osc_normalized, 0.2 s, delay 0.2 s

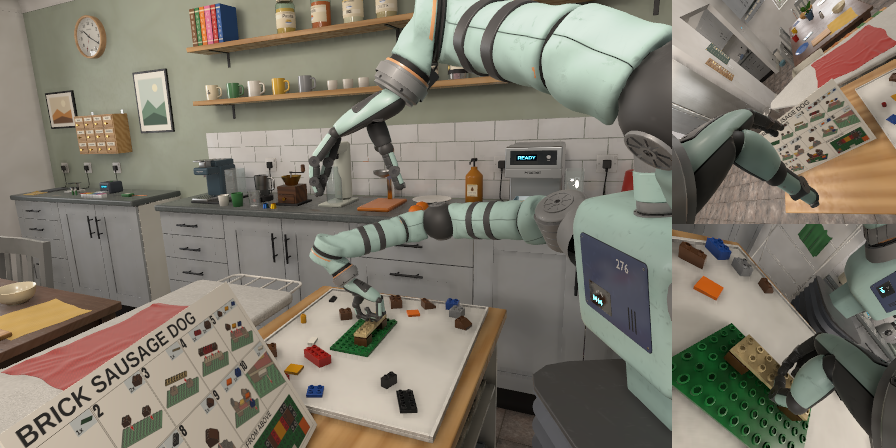R 468 -370 896, 0 -2 -100, -91 42 -1, 0, tips 15 30 91, 16 43 92, 5 36 62. L 486 107 1300, 0 0 -100, -100 0 0, 81, tips 13 10 103, 18 -89 104, 3 -90 105. Base. Camera 494 699 1385, 4 -97 -22, -100 -3 -6

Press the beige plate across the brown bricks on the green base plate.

[0.004, -0.003, 0.036, -0.010, -0.022, -0.014, 1.00, 0.000, 0.014, 0.001, 0.000, 0.000, 0.000, 0.000, 0.000, 0.000, 0.000, 0.000, 0.000, 0.000, 0.000, 0.000, -1.00, 0.000, 0.000, 0.000, 0.000, 0.000, 0.000, 0.000, 0.000, 0.000, 0.000, 0.000, 0.000]
